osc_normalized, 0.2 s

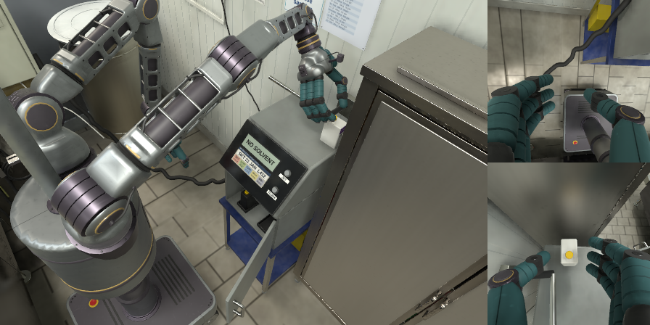R 911 -236 1276, 4 -64 -76, -100 -5 -1, 88, tips 0 -60 232, 37 57 234, 0 57 234, -37 57 234. L 497 293 803, 20 -10 -97, 2 -99 11, 71, tips 0 51 232, 37 -48 235, 0 -48 235, -37 -48 235. Camera 29 -739 2083, 43 48 -77, 77 -64 3

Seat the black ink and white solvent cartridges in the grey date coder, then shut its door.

[-0.008, -0.023, -0.064, -0.001, 0.002, 0.014, 0.33, 0.000, 0.058, 0.000, 0.000, -0.059, 0.000, 0.000, -0.059, 0.000, 0.000, -0.059, 0.000, 0.000, 0.000, 0.000, 0.000, 0.000, 0.000, 0.29, 0.000, 0.000, 0.000, 0.000, 0.000, 0.000, 0.000, 0.000, 0.000, 0.000, 0.000, 0.000]
